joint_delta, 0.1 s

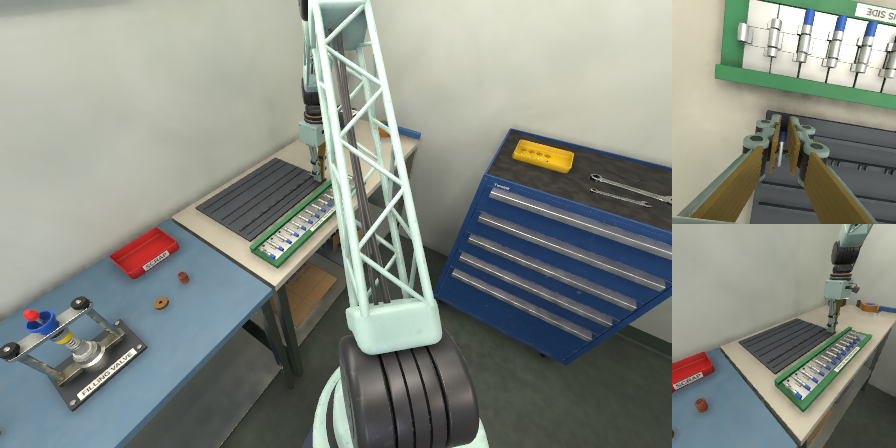R joints 45 52 84 0 44 -47, 667 -631 38, 0 0 -100, -4 100 0, 11. Torso joints 153. Camera 27 143 726, 42 -58 -70, -81 -58 0

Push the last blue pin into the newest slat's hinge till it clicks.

R500500500499500501489
